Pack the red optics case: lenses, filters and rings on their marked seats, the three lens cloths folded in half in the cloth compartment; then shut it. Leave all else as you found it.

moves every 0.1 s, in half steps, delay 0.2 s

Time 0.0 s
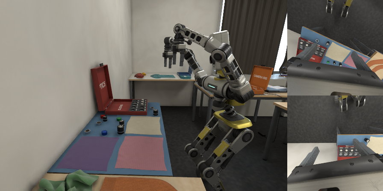C516 R551536595500600500519500402110e603511636 L555524513500600500519500402110e608503479

hold
B500500503
B500500512
B500500525
L500500498 B500500538
R498500498 B500500549
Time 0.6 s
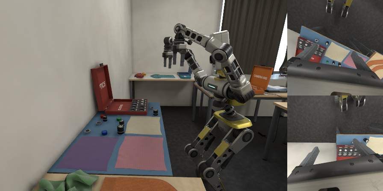C516 R549536593500600500521500402110e602511635 L556524511500600500521500402110e609503478

L500500498 B500500558
R500500498 L500500498 B500500565
R500500498 B500500572
B500500576
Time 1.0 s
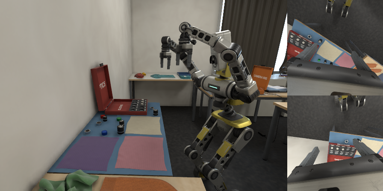C516 R542536577500600500536500407110e589511627 L561524496500600500536500407110e618503472

B500500578
B500500577
B500500575
B500500570
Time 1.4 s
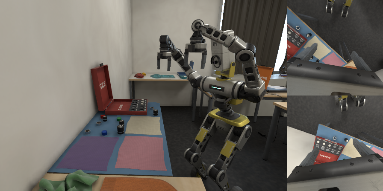C516 R537536550500600500556500417110e571511610 L573524477500600500556500417110e634503466

B500500564
B500500555
B500500545
R500500502 B500500534
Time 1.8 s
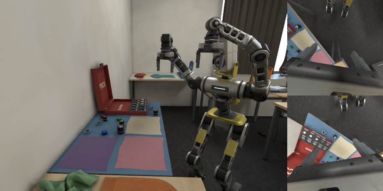C516 R537536527500600500572500430110e558511592 L588524462500600500572500430110e650503464

B500500523
L498500502
R500500502 B505500502
B515500499
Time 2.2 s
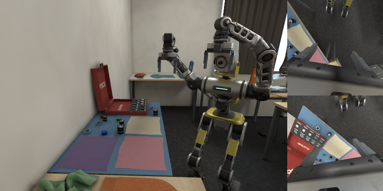C516 R539536516500600500578500437110e553511581 L595524456500600500578500437110e658503464

B528500500
B539500500
B548500501
B556500501
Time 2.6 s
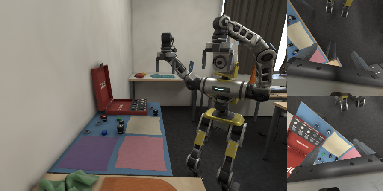C516 R534536511500600500578500437110e549511577 L590524451500600500578500437110e654503460

B562500501
B565500500
B566500500
B566500500
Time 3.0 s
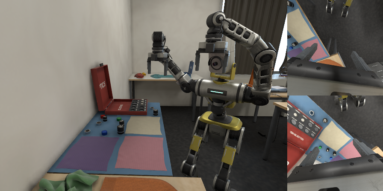C516 R518536491500600500578500437110e534511558 L574524431500600500578500437110e640503442

B563500501
B558500501
B551500500
B542500500
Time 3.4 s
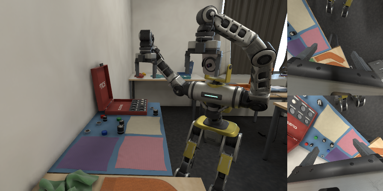C516 R500537469500600500578500437110e517511536 L557524409500600500578500437110e622503420

B532500500
B521500500
hold
B501500495
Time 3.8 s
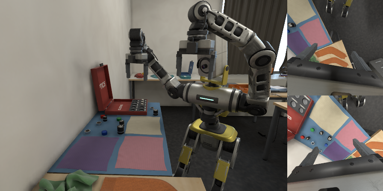C516 R490537456500600500578500437110e505511522 L546524396500600500578500437110e610504405

B499500487
R500500502 B500500476
B500500465
R500500502 L498500502 B501500455
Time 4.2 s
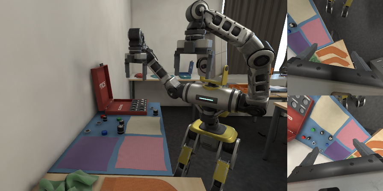C516 R489536459500600500576500435110e504511522 L544524397500600500576500435110e607503404

B501500446
R500500502 B500500439
B500500432
B500500427
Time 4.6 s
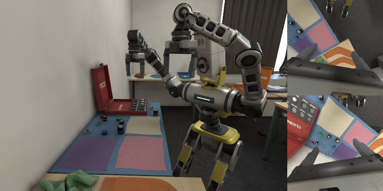C516 R487536475500600500566500425110e510511534 L532524407500600500566500425110e598504404

R500500502 L500500502 B500500423
B500500420
B500500419
B500500419
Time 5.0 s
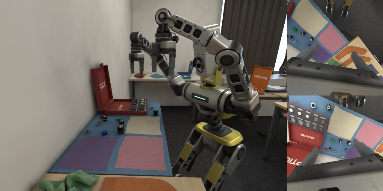C516 R489536501500600500548500412110e524511553 L518524424500600500548500412110e582504407

B500500421
B500500425
B500500430
B500500435
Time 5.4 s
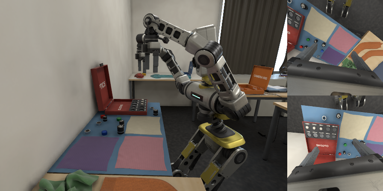C516 R498536528500600500526500403110e544511570 L508524446500600500526500403110e565504414

B500500442
L500500498 B500500451
R498500498 B500500460
B500500469
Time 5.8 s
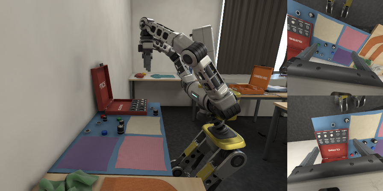C516 R509536546500600500508500400110e563511580 L504524464500600500508500400110e553504423

B500500480
B500500491
R498500498 L500500498
hold
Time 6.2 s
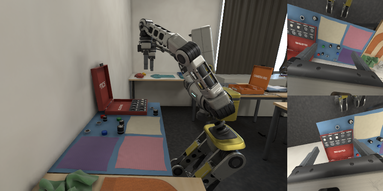C516 R514536554500600500500500400110e573511583 L503524472500600500500500400110e548504428

hold
hold
R500504498500500500460 L501502494500504500460
R501510494500500500460 L504504487500508500460
R502518488500500500460 L509506475500514500460
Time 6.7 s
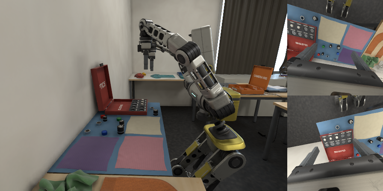C516 R514536553500600500500500400110e573511583 L503524472500600500500500400110e548503428

R505526485500500500485 L511510463500522500472
R506534479 L513512451500528500500
R507538475 L514514446500532500500
R507540475500502500500 L516514444500532500500e514502435
